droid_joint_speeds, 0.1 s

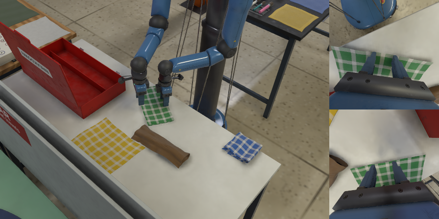R joints -26 15 77 0 -92 -122, 484 -18 62, 0 0 -100, -53 -85 0, 46. L joints -30 -3 91 0 -88 -3, 371 49 16, 0 0 -100, 53 85 0, 45. Torso joints 828. Base. Camera 1357 899 1305, -53 -45 -72, -67 74 3

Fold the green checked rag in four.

[0.00, 0.00, 0.00, 0.00, 0.00, 0.00, 0.51, 0.00, 0.01, -0.04, 0.00, 0.03, 0.00, 0.52, 0.000, 0.000, 0.000, 0.00]
